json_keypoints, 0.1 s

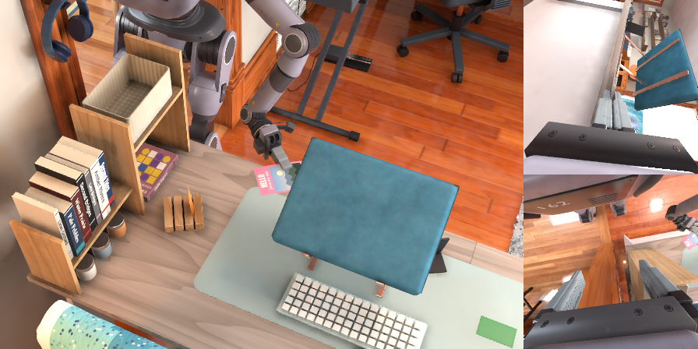R 275 46 476, 0 0 -100, 0 100 0, 94. L 344 572 3, 62 78 -10, 7 8 99, 6. Camera 1550 1022 1510, -59 -25 -77, -42 91 2
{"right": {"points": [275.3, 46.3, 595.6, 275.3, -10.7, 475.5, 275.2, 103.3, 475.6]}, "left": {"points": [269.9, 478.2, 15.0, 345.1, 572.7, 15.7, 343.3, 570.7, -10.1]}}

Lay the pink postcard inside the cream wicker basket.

{"left": {"points": [269.9, 478.1, 17.1, 344.8, 572.4, 14.8, 343.4, 570.8, -5.5]}}
